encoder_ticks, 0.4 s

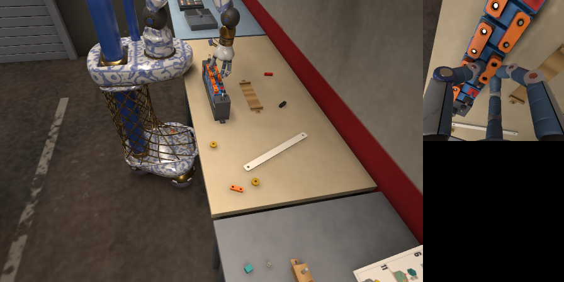R joints 28 19 -14 123 1 43 -43, 319 -241 974, -9 0 -100, 100 0 -9, 11, tips 0 -20 146, 8 8 144, -7 8 143. Torso joints 586. Base. Camera 72 -1174 1607, 15 64 -75, 98 -19 3
2364,2262,1884,3448,2065,2532,1563,11,0,-20,146,8,8,144,-7,8,143,586,0,0,2048

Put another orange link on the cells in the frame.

2365,2269,1885,3451,2067,2522,1562,0,0,-12,143,5,3,141,-5,3,141,586,0,0,2048
